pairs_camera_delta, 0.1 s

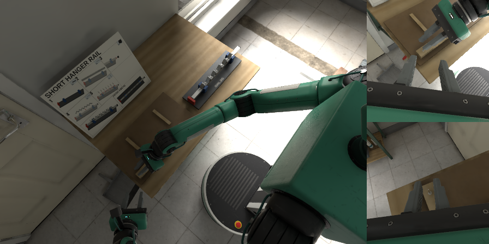R -189 207 908, -59 64 49, -59 -76 28, 20. L -177 268 762, -4 -45 89, 100 -4 2, 40. Base. Camera 1006, 0 -35 -94

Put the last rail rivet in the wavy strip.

R: position x=+0 y=+7 z=+14 rotation rx=+0.0 ry=+0.1 rz=+0.0 | L: position x=+0 y=+0 z=+0 | base forward=+0 left=+0 turn_left=+0.0
